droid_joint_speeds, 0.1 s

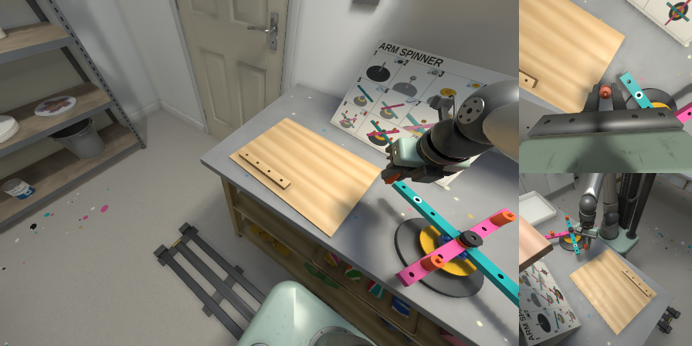R joints -65 -17 -39 119 -11 57 1, 400 120 136, 27 15 -95, 48 -88 -1, 20. Torso joints 306. Base. Camera -8 196 491, 49 38 -78, 61 -79 0

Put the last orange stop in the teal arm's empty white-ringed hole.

[0.19, -0.10, -0.33, -0.02, 0.00, 0.08, -0.38, 0.90, 0.000, 0.000, 0.000, 0.00]
